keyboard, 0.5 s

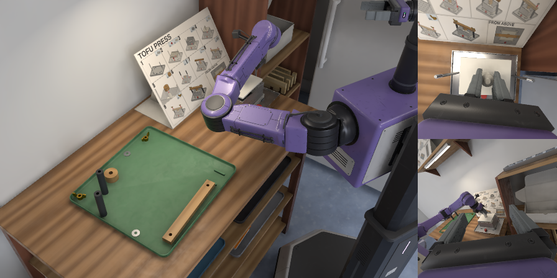R 530 677 1308, -99 7 15, 16 18 97, 94. L 121 899 1267, -32 91 28, 67 1 74, 25. Base. Camera 1055, 0 70 71, 100 0 0

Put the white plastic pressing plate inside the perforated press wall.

L> f11 x25
